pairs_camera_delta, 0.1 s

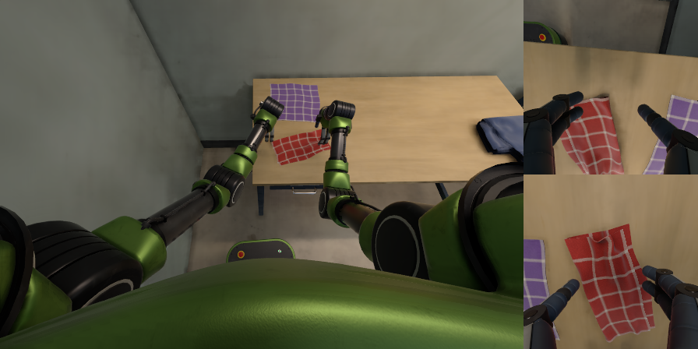R 285 -201 925, 0 42 91, 11 90 -42, 87, tips 0 -53 145, 12 52 147, -12 52 147. L 35 -212 930, -1 42 91, -1 -91 42, 76, tips 0 47 146, 12 -46 147, -12 -46 146. Base. Camera 1661, 0 -42 -91

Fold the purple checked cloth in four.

R: position x=+0 y=+0 z=+0 grip=+1 thumb thumb_x=+0 thumb_y=+0 thumb_z=+0 index index_x=+0 index_y=+0 index_z=+0 middle middle_x=+0 middle_y=+0 middle_z=+0 | L: position x=+0 y=+0 z=-1 thumb thumb_x=+0 thumb_y=+0 thumb_z=+0 index index_x=+0 index_y=+0 index_z=+0 middle middle_x=+0 middle_y=+0 middle_z=+0 | base forward=+2 left=-1 turn_left=+0.0
